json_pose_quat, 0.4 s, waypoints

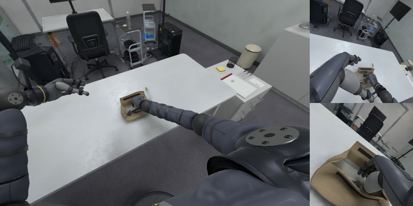R 677 -199 26, 27 4 -96, 96 3 27, 16, tips 15 32 124, 21 62 125, 4 63 125, -12 63 122, -28 65 109. L 615 20 365, -8 -87 -48, -97 -4 24, 96, tips 15 12 123, 21 -106 124, 4 -106 125, -13 -107 122, -28 -104 102. Camera 117 -38 747, 56 -32 -76, -49 -87 0
{"right": {"position": [0.677, -0.199, 0.026], "rotation": [0.082, 0.686, 0.714, 0.109], "gripper": 0.016, "thumb": [0.015, 0.032, 0.124], "index": [0.021, 0.062, 0.125], "middle": [0.004, 0.063, 0.125], "ring": [-0.012, 0.063, 0.122], "little": [-0.028, 0.065, 0.109]}, "left": {"position": [0.615, 0.020, 0.365], "rotation": [0.420, 0.662, -0.551, 0.287], "gripper": 0.096, "thumb": [0.015, 0.012, 0.123], "index": [0.021, -0.106, 0.124], "middle": [0.004, -0.106, 0.125], "ring": [-0.013, -0.107, 0.122], "little": [-0.028, -0.104, 0.102]}}

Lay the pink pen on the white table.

{"right": {"position": [0.685, -0.199, 0.020], "rotation": [0.051, 0.690, 0.718, 0.077], "gripper": 0.015, "index": [0.021, 0.062, 0.126], "little": [-0.027, 0.065, 0.109]}}
